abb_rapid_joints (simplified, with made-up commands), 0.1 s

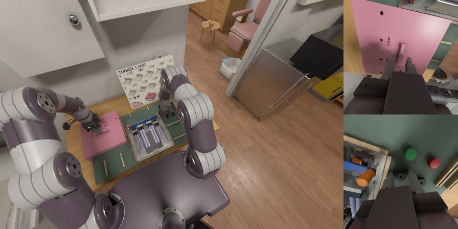R joints 5 45 34 78 0 22 -34, 468 -221 32, -1 0 -100, 50 -87 0, 41. L joints 0 38 12 95 -1 35 -91, 489 193 164, 0 1 -100, -100 1 0, 30. Torso joints 837. Base. Camera 6 -32 830, 48 -25 -84, -45 -89 0
T_ROB_R: MoveAbsJ [4.6,45.5,34.4,78.3,0.0,22.0,-34.4], v10, fine, tool0;
T_ROB_R: g_MoveTo 40.9;
T_ROB_L: MoveAbsJ [0.4,38.1,12.3,94.5,-0.6,34.9,-90.7], v10, fine, tool0;
T_ROB_L: g_MoveTo 30.3;
Set_torso [837.3];
Set_base [0.0,0.0,0.0];

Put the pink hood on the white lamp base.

T_ROB_R: MoveAbsJ [4.7,45.6,34.4,78.3,0.1,22.1,-34.5], v10, fine, tool0;
T_ROB_R: g_MoveTo 0.9;
T_ROB_L: MoveAbsJ [0.4,38.1,12.2,94.5,-0.6,35.0,-90.7], v10, fine, tool0;
Set_base [0.2,0.0,0.0];
